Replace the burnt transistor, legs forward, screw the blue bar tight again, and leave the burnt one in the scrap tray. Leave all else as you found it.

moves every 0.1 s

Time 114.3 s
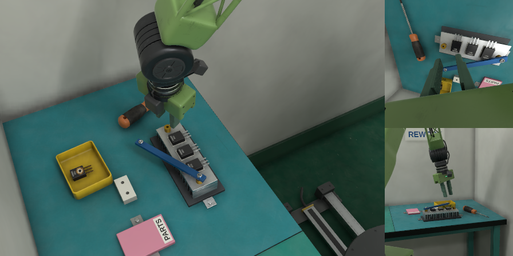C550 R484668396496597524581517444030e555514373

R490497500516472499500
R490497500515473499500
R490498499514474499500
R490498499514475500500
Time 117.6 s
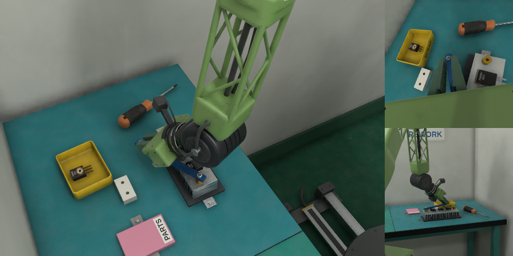C550 R468681391437564543556500583013e538529363

hold
hold
R500497501
R501493502500501500500
R506494508500507500500
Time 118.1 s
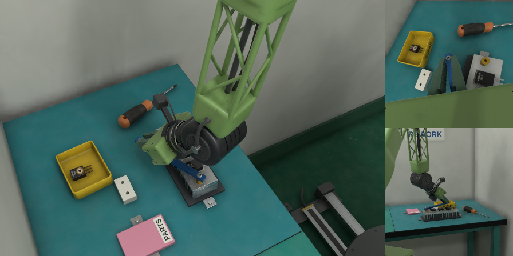C550 R468679392438564545558500581013e539528363

R511498513500512500500
R516500517500516500500
R519499519500519500500
R520499517500519499500
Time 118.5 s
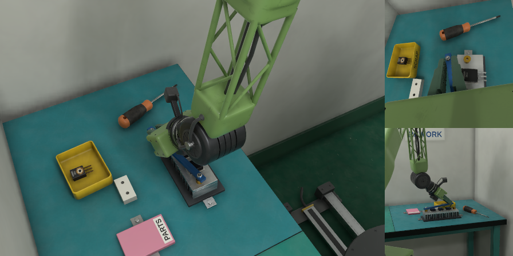C550 R475679400450564558576501564013e539527362

R521500515500518499500
R519500512500516500500
R514500509500512500500
R508500504501506499500
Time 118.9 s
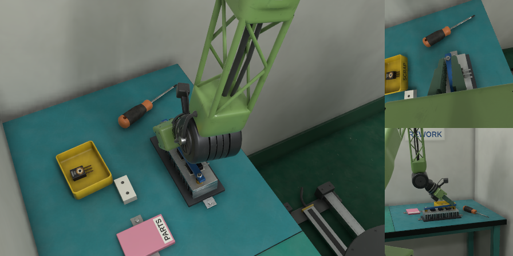C550 R482679404464565567588500547013e539527361

R503500501
R500500500500500500500
hold
hold
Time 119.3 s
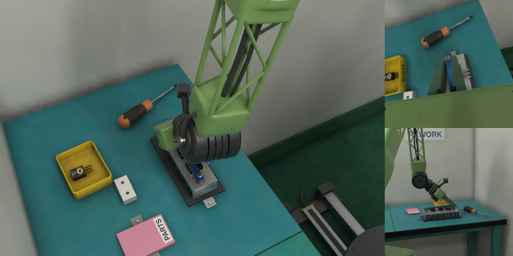C550 R483679404464564568588500547013e539528361

R500501499
hold
R500502499
R500503500
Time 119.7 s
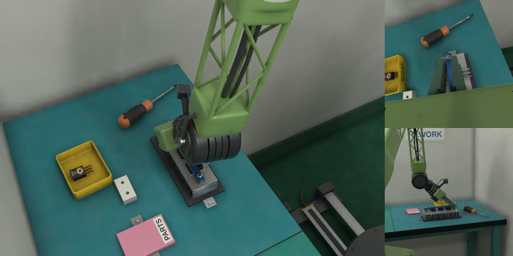C550 R483680404464565567588500547013e538528361

R500504500
R500504500
hold
R500502500500500500517
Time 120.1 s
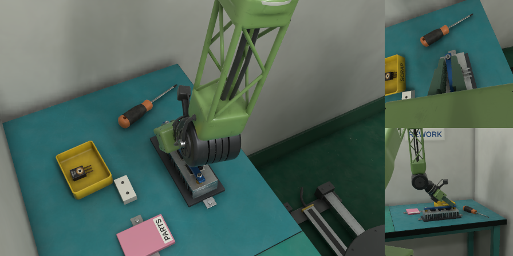C550 R483680404464564568588500547013e537529361

hold
hold
hold
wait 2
R500489500
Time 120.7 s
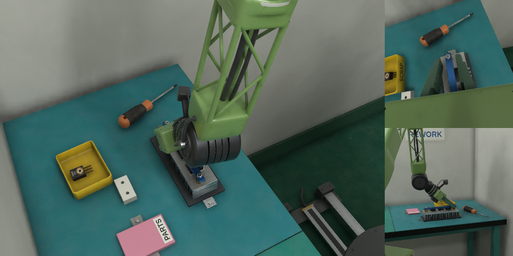C550 R483681404464564568588500547030e537529361

R499478500500501500512
R498470502499504503500
R494471505497508506500
R494480506494515510500
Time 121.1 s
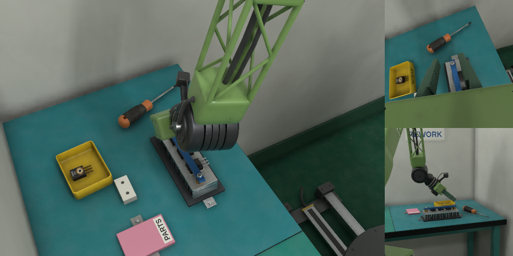C550 R481670405466564568591505541042e545521361

R497492505491522514500
R496498504490525517500
R497498504491525517500
R496499504491525517500
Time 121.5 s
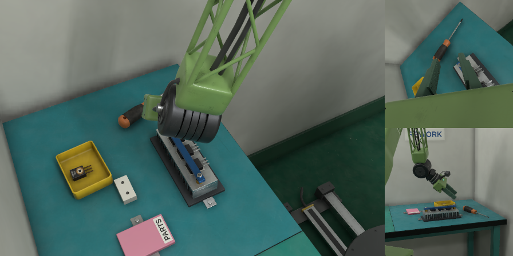C550 R480667407475567570595531505042e546521362

R495500505491525517500
R495500506491526516500
R494501505492526516500
R495502505492525516500
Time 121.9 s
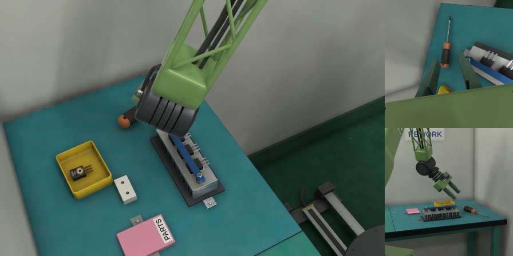C550 R477667409485571569578551465042e545522364

R495501505492525516500
R494501505493526516500
R494501504493526516500
R495501504493526516500
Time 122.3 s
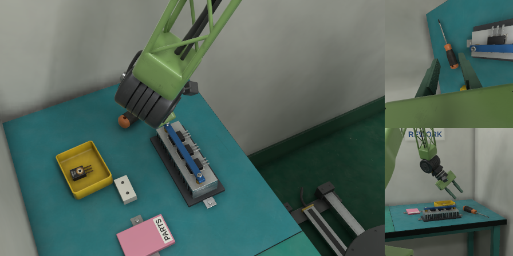C550 R475668411493576564544561434042e543523366

R495501504493527516500
R494502504493527515500
R494501504493527515500
R494501504493527514500
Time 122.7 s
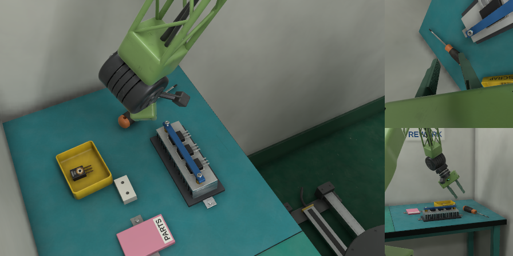C550 R473668413499582558498558418042e542524370

R494501503494527514500
R494502503494527514500
R494501503494527513500
R493501504493528513500
